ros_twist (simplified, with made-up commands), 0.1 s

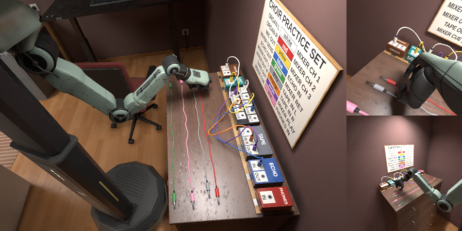R 473 -453 38, 24 9 -97, 40 -92 1, 10, tips 22 36 128, 24 77 130, 8 52 89, -13 48 80. Base. Camera -319 -712 797, 57 32 -76, 36 -92 -12

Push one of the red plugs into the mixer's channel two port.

twist: {linear: {x: 0.000, y: 0.000, z: 0.000}, angular: {x: 0.01, y: 0.01, z: 0.04}}
gripper: {position: 0.010}
thumb: {thumb_x: 0.000, thumb_y: 0.000, thumb_z: 0.000}
index: {index_x: 0.000, index_y: 0.000, index_z: 0.000}
middle: {middle_x: 0.000, middle_y: 0.000, middle_z: 0.000}
ring: {ring_x: 0.000, ring_y: 0.000, ring_z: 0.000}
cmd_vel: {linear: {x: 0.000, y: 0.000}, angular: {z: 0.00}}
